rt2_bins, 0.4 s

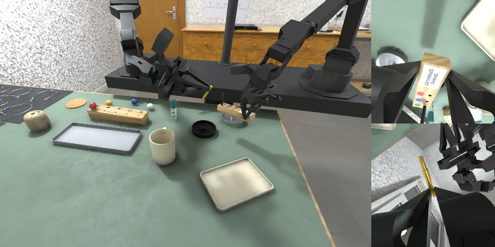R 501 -14 260, 1 99 -17, -98 4 20, 6. L 403 118 134, -4 -19 -98, 85 -52 6, 35. Camera 913 41 443, -78 -21 -59, -26 97 0

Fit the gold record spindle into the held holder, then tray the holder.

0 104 113 128 166 100 159 252 128 110 138 130 124 128 137
